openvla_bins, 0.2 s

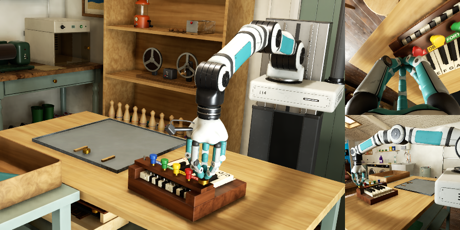R 83 149 1111, -5 96 26, 65 -17 74, 9, tips 0 -12 147, 13 -4 147, 8 10 147, -8 11 147, -13 -4 147. Base. Camera 1358, 5 -96 -26

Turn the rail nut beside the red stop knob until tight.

128 136 130 128 131 129 13 128 128 128 128 128 128 128 128 128 128 128 128 128 128 128 128 128 128
